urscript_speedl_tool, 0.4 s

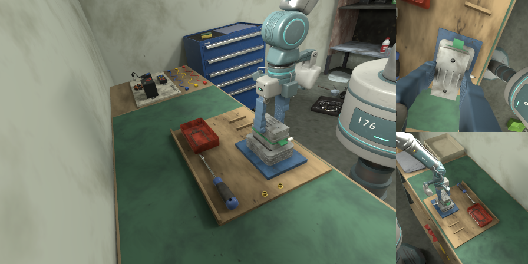R 180 349 494, 1 100 1, 93 -1 37, 51. Base. Camera 1317, -9 57 82, 99 16 0

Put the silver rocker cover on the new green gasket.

speedl(in_tool([-0.001, -0.001, 0.015, 0.00, 0.00, 0.00]), a=5)
rq_move(143)
set_base([0.000, 0.000, 0.000])
